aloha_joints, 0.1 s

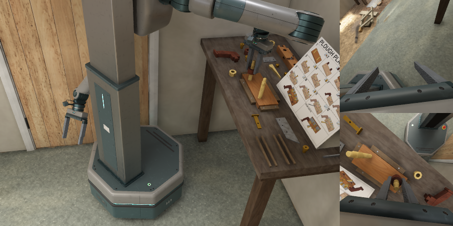R joints 83 70 -112 126 -110 69 -115, 421 -378 886, 0 0 -100, 9 100 0, 36. L joints -5 -6 127 36 127 42 101, -256 252 392, -56 -31 -77, -17 95 -26, 128. Torso joints 795. Base. Camera -848 -1064 1845, 53 51 -67, 71 -70 3
[-0.081, -0.098, 2.220, 0.632, 2.222, 0.728, 1.759, 1.00, 1.451, 1.225, -1.955, 2.207, -1.913, 1.202, -2.002, 0.28, 0.795, 0.000, 0.000, 0.000]

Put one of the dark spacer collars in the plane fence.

[-0.082, -0.097, 2.220, 0.630, 2.221, 0.728, 1.760, 1.00, 1.379, 1.197, -1.972, 2.162, -1.982, 1.138, -1.987, 0.00, 0.795, 0.000, 0.000, 0.000]
